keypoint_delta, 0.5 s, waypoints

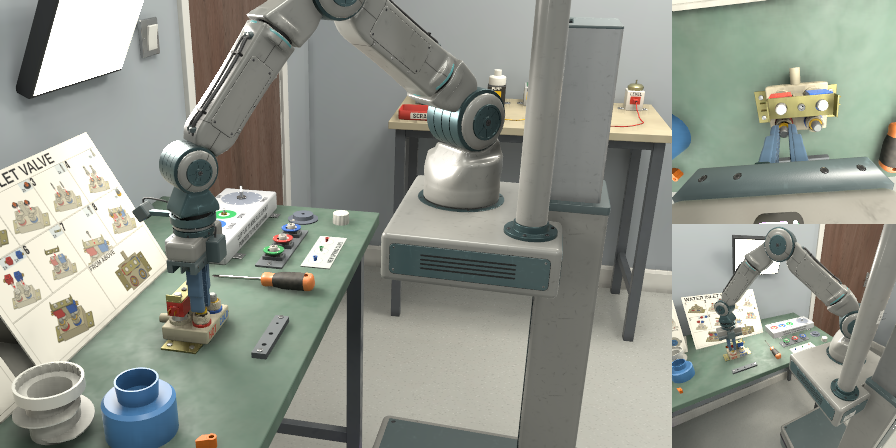R -218 534 1034, 1 100 0, 23 0 97, 12. Base. Camera 603, 0 36 93, 100 0 0

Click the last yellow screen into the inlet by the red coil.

R500514500502500511496500488
